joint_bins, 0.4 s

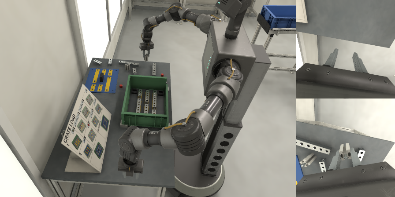R joints 88 51 -122 67 -58 11 -10, 539 -533 87, 0 0 -100, -87 -50 0, 29. L joints 94 67 -122 86 -62 3 22, 449 570 112, 0 0 -100, -100 -4 0, 46. Torso joints 874. Base. Camera 345 1063 1096, 7 -73 -68, -99 -14 5

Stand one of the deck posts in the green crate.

139 136 133 182 118 104 135 0 128 128 128 128 128 128 128 107 128 128 128 128
